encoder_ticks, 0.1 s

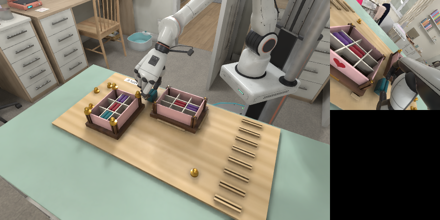R joints 2 15 111 36 30 -89, 665 58 45, 12 -13 -98, 75 66 1, 25, tips 23 34 156, 24 98 156, 9 62 97, -14 57 87, -30 57 79. Torso joints 393. Camera 853 740 632, -25 -67 -70, -94 35 1
2065,2222,3305,2462,2394,1033,25,23,34,156,24,98,156,9,62,97,-14,57,87,-30,57,79,393

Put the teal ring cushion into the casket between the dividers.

2065,2220,3304,2458,2397,1037,10,23,43,153,25,91,153,9,62,93,-14,58,83,-30,58,76,393
